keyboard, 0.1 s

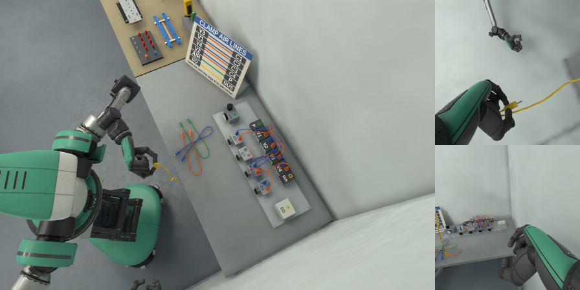R -239 1104 -80, 13 71 69, 98 -19 1, 13, tips 17 27 107, 17 67 108, 6 43 74, -10 41 66, -22 39 60. L -196 891 273, 93 29 -21, 22 -1 98, 1, tips 18 -35 107, 18 -57 109, 6 -45 62, -10 -43 56, -22 -42 51. Base. Camera 1425, 0 93 37, 100 0 0

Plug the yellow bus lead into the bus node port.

L> x1
